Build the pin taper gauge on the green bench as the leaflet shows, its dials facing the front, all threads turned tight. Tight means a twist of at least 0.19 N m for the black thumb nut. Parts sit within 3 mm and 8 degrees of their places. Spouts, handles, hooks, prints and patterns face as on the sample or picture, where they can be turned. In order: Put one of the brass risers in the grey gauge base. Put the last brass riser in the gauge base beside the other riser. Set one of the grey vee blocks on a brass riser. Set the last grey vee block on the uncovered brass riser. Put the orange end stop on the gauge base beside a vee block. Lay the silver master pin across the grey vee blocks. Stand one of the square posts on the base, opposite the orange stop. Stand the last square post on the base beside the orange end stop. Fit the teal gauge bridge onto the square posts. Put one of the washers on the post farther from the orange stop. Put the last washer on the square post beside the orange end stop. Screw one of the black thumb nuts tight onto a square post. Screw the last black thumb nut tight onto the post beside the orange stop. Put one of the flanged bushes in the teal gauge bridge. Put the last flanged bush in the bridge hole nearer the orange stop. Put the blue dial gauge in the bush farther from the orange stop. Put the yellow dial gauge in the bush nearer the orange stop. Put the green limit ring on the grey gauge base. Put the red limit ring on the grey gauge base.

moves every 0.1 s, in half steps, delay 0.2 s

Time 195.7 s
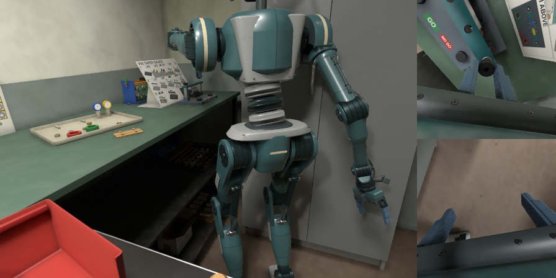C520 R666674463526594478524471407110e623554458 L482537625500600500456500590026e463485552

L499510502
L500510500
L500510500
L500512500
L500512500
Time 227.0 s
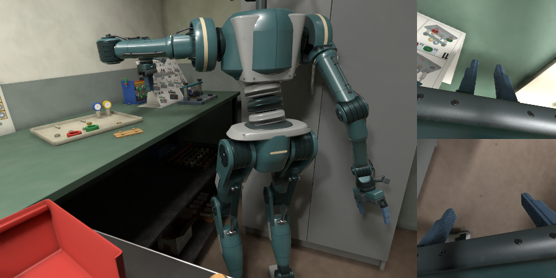C520 R666673463526594478524471407110e623554458 L420543548500600500482500402027e413494474

L434514421500476500500
L435514419500476500500
L435512419500478500500
L434512421500478500500
L434514421500478500500e521502446
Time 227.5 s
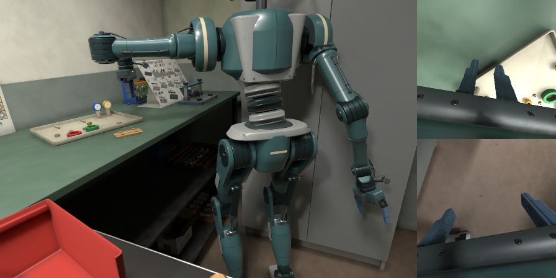C520 R666674463526594478524471407110e623554458 L402547526500600500503500400027e418492453

L434514421500476500500e521506452
L434514421500476500500
L434514421499478502500
L434518421499478502500
L437522424500478500500
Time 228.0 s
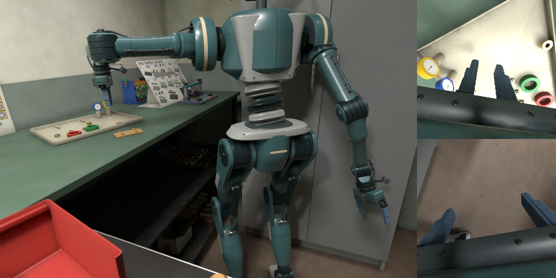C520 R666674463526594478524471407110e623554459 L385551504500600500525500403027e424492440

L447528437498482499500
L461530452498486499500
L480526475499492502500
L493518491
L498510499
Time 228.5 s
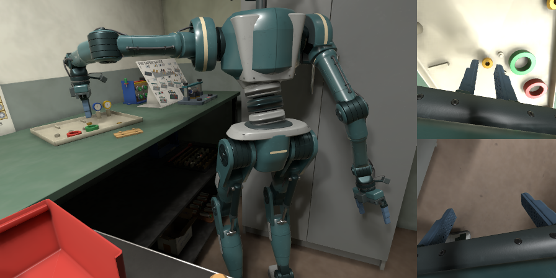C520 R666673463526594478524471407110e623554459 L372558488500600500539500408027e425492437

hold
hold
hold
L502512501501502498500
L502526501e497512501
L502524501e500510500
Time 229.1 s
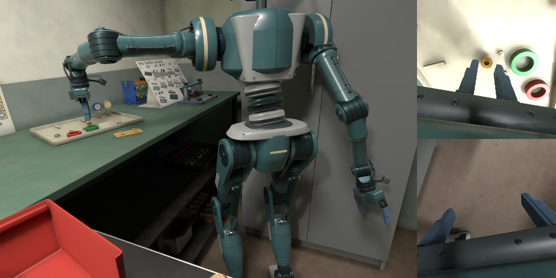C520 R666674463526594478524471407110e623554459 L372560488500600500539500408027e425492438

L500514500
hold
hold
L500500500500500500483
hold
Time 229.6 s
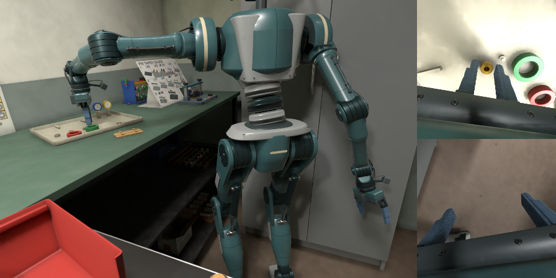C520 R666674463526594478524471407110e623554459 L372563489501600500538499408027e425493438

hold
hold
hold
hold
L500484500
L504466501
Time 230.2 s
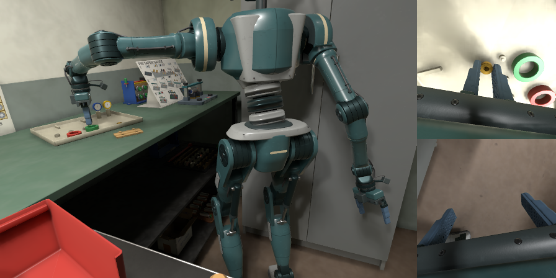C520 R666674463526594478524471407110e623554459 L372563489501600500538499408020e425493438

L519454518
L536448540
L552454559
L565466570
L569474576
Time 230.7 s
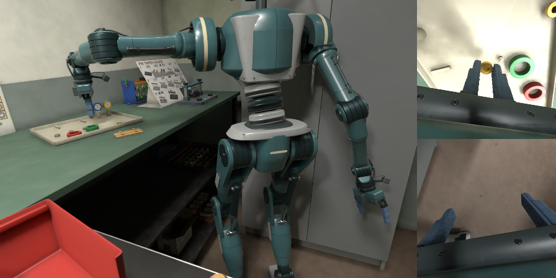C520 R666674463526594478524471407110e623554459 L378553494500600500538500408020e425492438

L571478577
L570480579e480508535
L571482577
L570482579
L570482579
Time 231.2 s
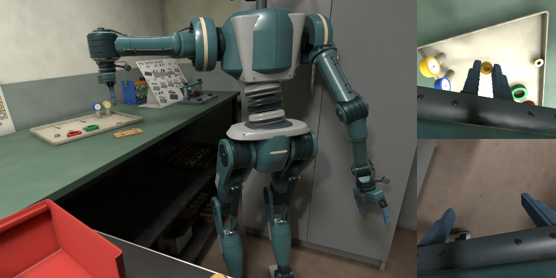C520 R666674463526594478524471407110e623554458 L398546518501600500538500408020e420493446

L571482577
L571482577
L570482579
L569482576
L568480578
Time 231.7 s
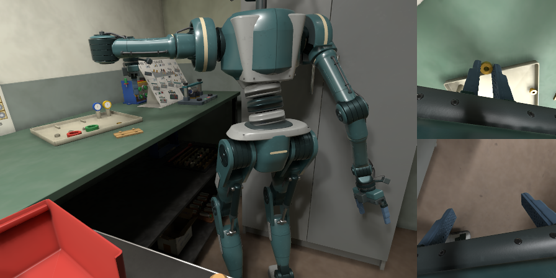C520 R666673463526594478524471407110e623554458 L416542537501600500538499408020e414493465

L568480578
L570482579e502496595
Re502498505 L571482577e508490595
L571482577
L570482579
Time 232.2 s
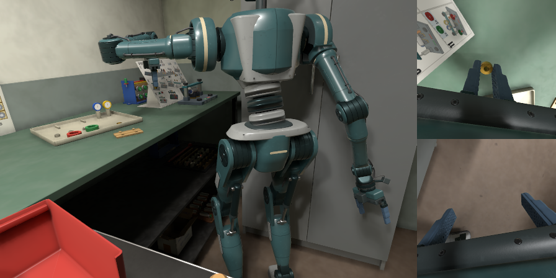C520 R666673463526594478524471407110e624554459 L437536561501600499538499408020e414493491

L570480579
L570482579
L570484579e544484590
L571488577
L571494577
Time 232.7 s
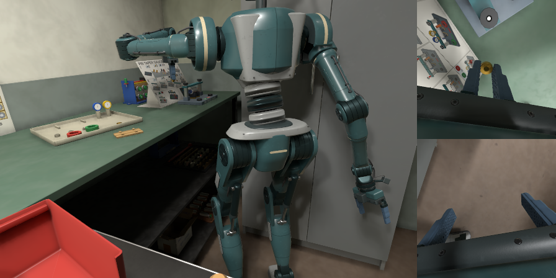C520 R666674463526594478524471407110e624554459 L456532583502600499538499408020e423490517

L569504576
L552524559
L531538536
L513530516
L503516503
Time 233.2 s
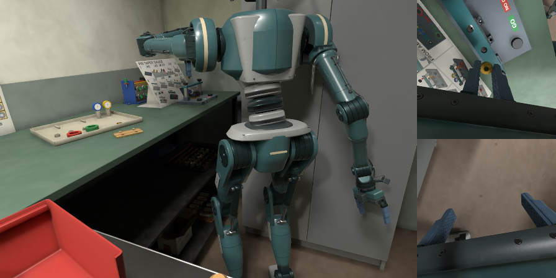C520 R666674463526594478524471407110e623554458 L471535600502600499538499408020e436491535

L500506500
hold
hold
L499502497
L499506497
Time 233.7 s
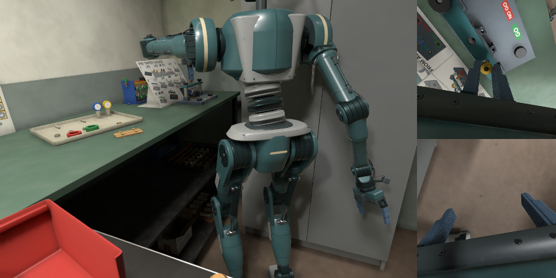C520 R666674463526594478524471407110e623554458 L472537600502600500538499408020e436492535

L498510499
L498512499
L498512499
L500510500
L500510500
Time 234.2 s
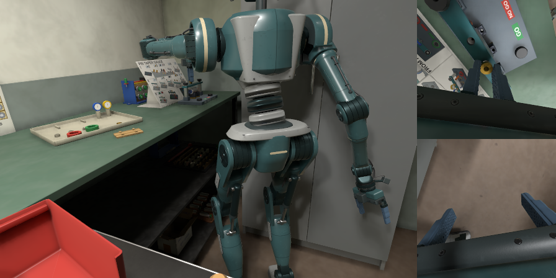C520 R666674463526594478524471407110e623554458 L471540600502600500538499408020e436493534

L500514500
L500500500
hold
hold
hold
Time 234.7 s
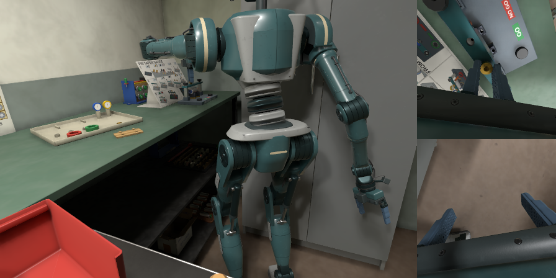C520 R666674463526594478524471407110e623554458 L472540600502600500538499408020e436493535

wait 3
L499494502
L501494503
L502500501
L500508500
L500512500
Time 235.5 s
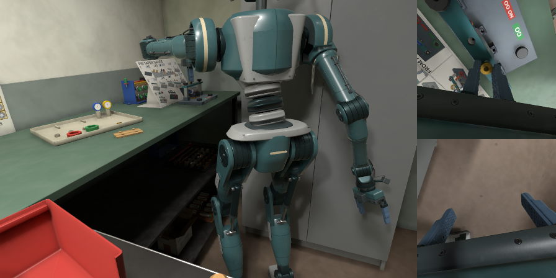C520 R666673463526594478524471407110e623554458 L472539600502600500538499408020e436493535

L500512500
L500500500
hold
hold
hold
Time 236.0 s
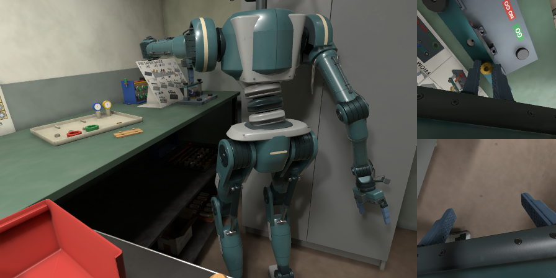C520 R666674463526594478524471407110e623554458 L472541600502600500538499408020e436494535

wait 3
L500502500
L500506500
L500512500
L500516500499502502500
L500520500
L500524500
L500528500
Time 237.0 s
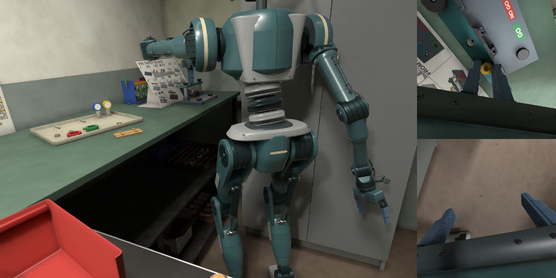C520 R666674463526594478524471407110e623554458 L472541600501600500537500407020e436494535

L498530499
L498534499498500499500
L498534499
L498538499
L499502504500500500500
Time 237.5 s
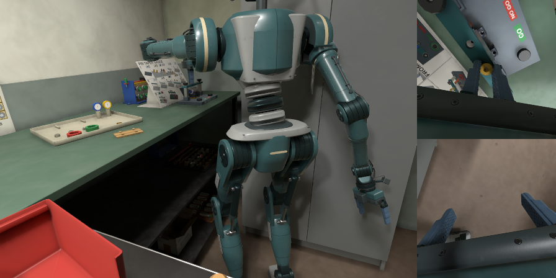C520 R666674463526594478524471407110e623554458 L472543600501600501538500407020e436495535

L499502502
L499502502500500500500
hold
hold
hold
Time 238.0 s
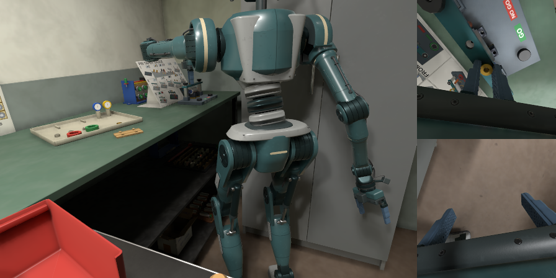C520 R666673463526594478524471407110e623554458 L472543600501600500538500407020e436495535

L500500500500500500500
hold
hold
L500500500500500500510
L500500500500500500509
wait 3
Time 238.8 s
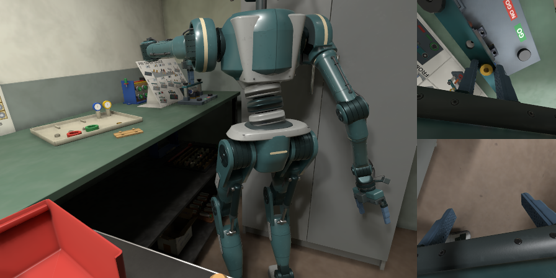C520 R666673463526594478524471407110e623554458 L472543600501600500538500407029e436495535

hold
L501484498
L496466494500502500500
L483456472500508500500
L468460445500514500500
L453476422500520500500
L448494409498524499500
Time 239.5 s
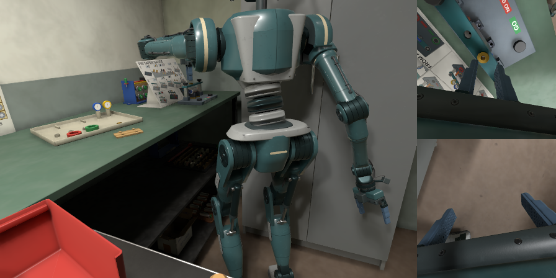C520 R666674463526594478524471407110e623554458 L468535594501600500532500405029e431492530

L445510404498524499500
L447516406500524500500
L447518406500524500500e456504397
L447520406498524499500e465500396
L445520404497524501500e475500389
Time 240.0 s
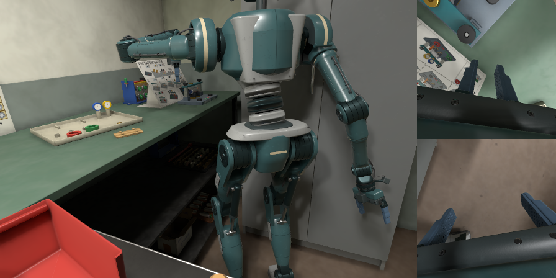C520 R666673463526594478524471407110e623554458 L454536569501600501510501401029e417494504

L445520405497524501500
L445520405498526499500
L447520406500526500500
L447518406500524500500
L447518406500524500500
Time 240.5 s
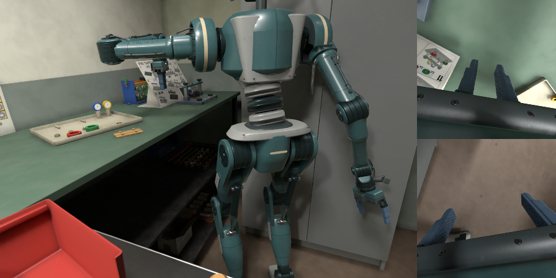C520 R666673463526594478524471407110e623554458 L437542540501600500484500401029e413494472

L447518406498524499500
L447518406498524499500e539494395
L447520406500524500500
L446520408500524500500
L447520406499526502500
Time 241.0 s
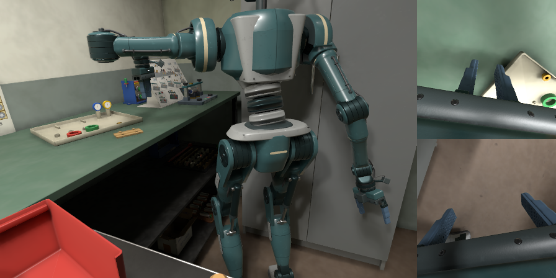C520 R666673463526594478524471407110e623554458 L424546517501600500465501406029e423491442

L446520408499526502500e557498426
L446524408500524500500
L449528411500524500500
L456532425500520500500
L468534445500516500500
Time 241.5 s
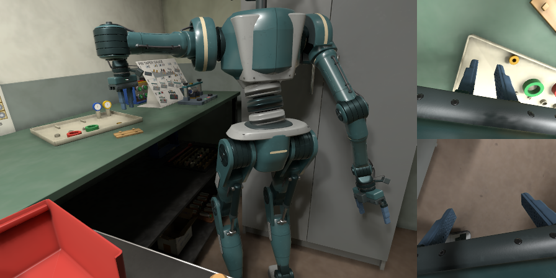C520 R666674463526594478524471407110e624554459 L409553489501600500443501418029e438490422

L482528469
L493518491
L500508500
hold
L500500500
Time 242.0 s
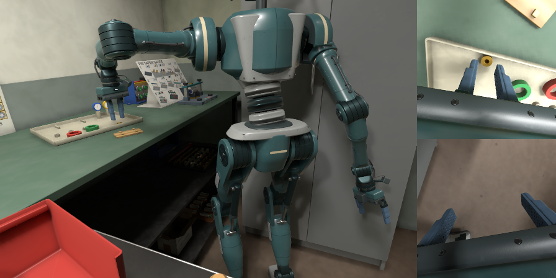C520 R666673463526594478524471407110e624554459 L405559483501600500439501421029e442489420

hold
L499502502
L499514502499500502500e497508503
L497526501e493510506
L499524502
L500514500
hold
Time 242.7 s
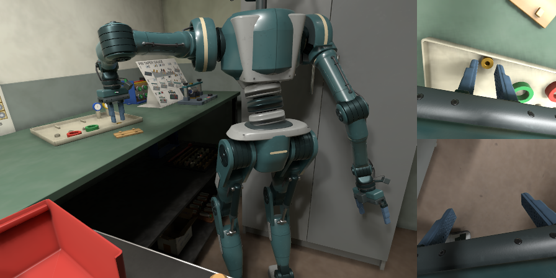C520 R666673463526594478524471407110e623554459 L405563484500600500439500421029e441491420

hold
L500500500498500499481
hold
hold
hold
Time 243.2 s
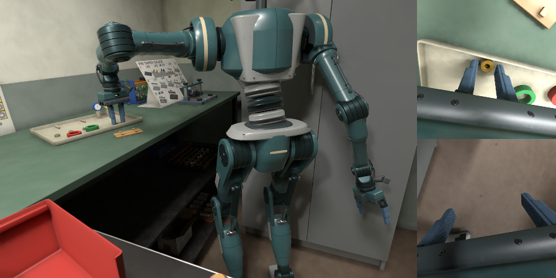C520 R666674463526594478524471407110e623554459 L405563484500600499439499421021e440491421

hold
hold
L500484500
L501468503
L514454520500498500500
L526448544500494500500
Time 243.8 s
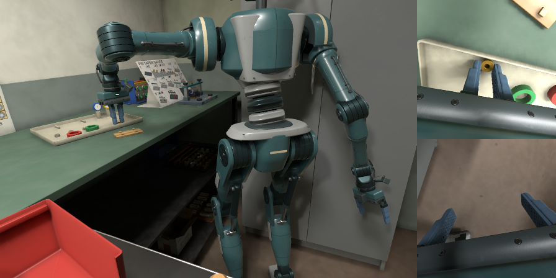C520 R666673463526594478524471407110e623554459 L405561484500600499439499421020e441490420

L537452566500492500500e469504529
Re500502496 L543462581500490500500e455508545
L549470588500490500500e446508561
Re500498504 L549476590500490500500
L551480589500490500500
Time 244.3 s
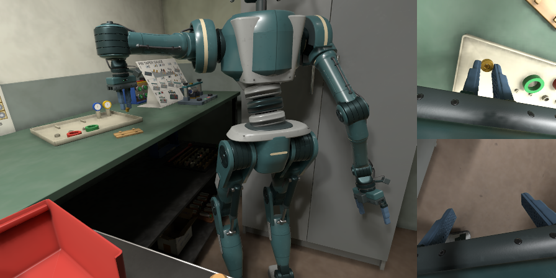C520 R666673463526594478524471407110e623554458 L414549500500600499444499417020e431490430

L551478591500490500500
L549480590500488500500
L549480590500488500500
L549480590500490500500
L551478591502490501500
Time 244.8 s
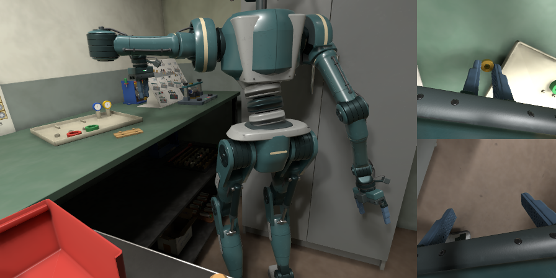C520 R666674463526594478524471407110e623554458 L427543525500600499453499412020e417492454

L551478591503488499500
L551478591501488498500
Re502500501 L549480590500490500500e499500613
L550480592502490501500
L549478590502488501500
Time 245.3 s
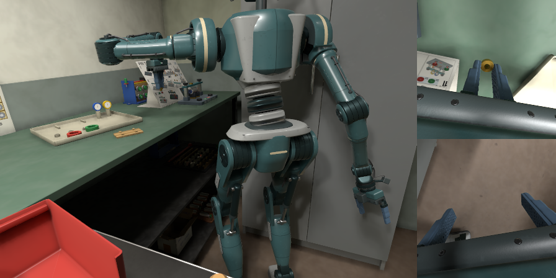C520 R666673463526594478524471407110e624554458 L442537552501600498463499407020e413494485

L551478589500488500500
L551478591500490500500
L551480591500490500500
L551480591502490501500
L551480591502490501500
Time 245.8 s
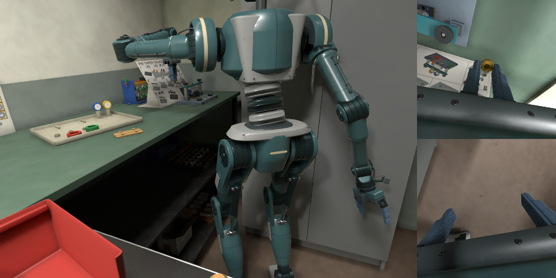C520 R666674463526594478524471407110e624554458 L456532577501600498473498404020e421493514

L551482591503490499500e561480586
L550488592503488499500e565480577
L548504592502488501500
L545522584500490500500
L532540560500494500500
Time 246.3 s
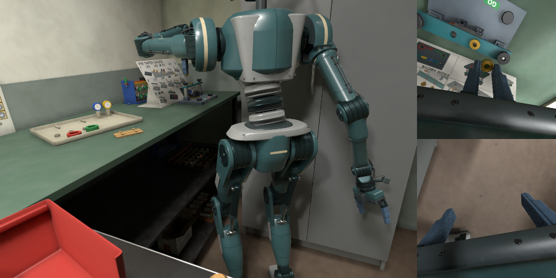C520 R666674463526594478524471407110e624554458 L470529602501600498483498401020e438489537

L517548533
L504538512
L499520504
L498508499
hold
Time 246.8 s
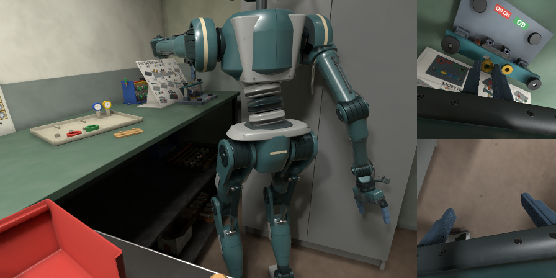C520 R666673463526594478524471407110e624554458 L474537611501600498486498401020e446493543

hold
hold
L500502500500498500500
L502506501501498498500
L502510501
L500510500
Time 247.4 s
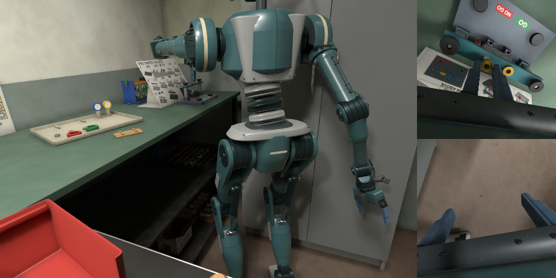C520 R666674463526594478524471407110e624554458 L475539611501600498487499401020e446493543

L500510500
L500510500
L500512500
L500514500
L500500500
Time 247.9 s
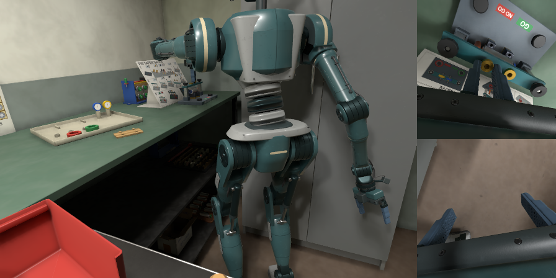C520 R666674463526594478524471407110e624554458 L475541611501600499487499401020e445495543

hold
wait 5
L500504500
L500508500
L500512500
L500518500
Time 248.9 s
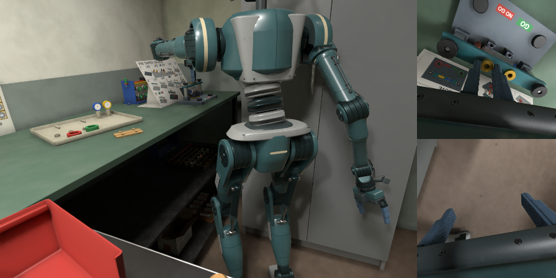C520 R666674463526594478524471407110e624554458 L475541611501600499487499401020e445495543

L500522500
L500526500
L500530500
L500532500
L500534500
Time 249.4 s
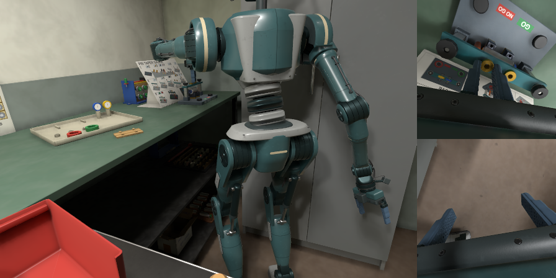C520 R666674463526594478524471407110e624554458 L475542611501600499487500401020e445496543

L499502502500500500500
hold
hold
hold
hold
